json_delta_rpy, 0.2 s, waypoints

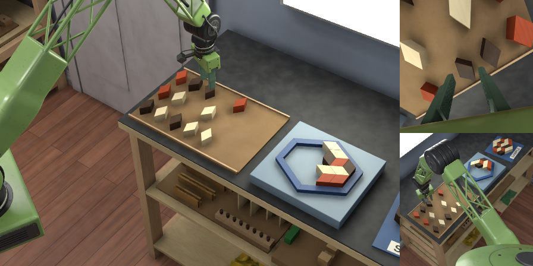R 860 233 61, 4 -3 -100, -3 100 -3, 45. Base. Camera 121 -1264 1485, 30 64 -70, 89 -46 -4

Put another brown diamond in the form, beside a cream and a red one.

{"arm": {"position": {"x": 1.5, "y": -2.7, "z": -15.6}, "rotation": {"roll": 1.3, "pitch": 1.9, "yaw": 0.0}}, "base": {"forward": -0.1, "left": 0.1, "turn_left": 0.0}}
